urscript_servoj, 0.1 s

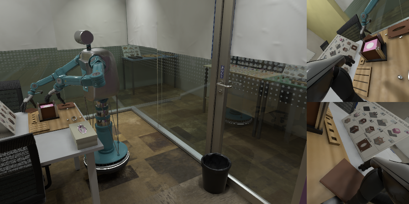R joints 57 30 -59 46 84 -40 -38, 620 -264 771, 1 2 -100, 81 58 2, 96, tips 15 -17 121, 21 108 123, 4 111 123. L joints 52 74 -56 125 74 -52 3, 419 252 951, 0 0 -100, -70 71 0, 96, tips 15 29 113, 22 -122 114, 4 -123 115. Torso joints 323. Base. Camera 530 2005 1517, -45 -82 -34, -87 49 -2
servoj([0.9915, 0.5225, -1.0268, 0.8065, 1.4586, -0.7020, -0.6612]) # right
rq_move(0) # right
set_thumb([0.015, -0.017, 0.121]) # right
set_index([0.021, 0.108, 0.123]) # right
set_middle([0.004, 0.111, 0.123]) # right
servoj([0.9100, 1.2900, -0.9825, 2.1810, 1.2830, -0.9022, 0.0560]) # left
rq_move(0) # left
set_thumb([0.015, 0.029, 0.113]) # left
set_index([0.022, -0.122, 0.114]) # left
set_middle([0.004, -0.123, 0.115]) # left
set_torso([0.323])
set_base([0.000, 0.000, 0.0000])

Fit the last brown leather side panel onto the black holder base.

servoj([0.9858, 0.5060, -1.0156, 0.7721, 1.4751, -0.6996, -0.7068]) # right
set_index([0.021, 0.112, 0.121]) # right
set_middle([0.004, 0.111, 0.122]) # right
set_index([0.021, -0.123, 0.114]) # left
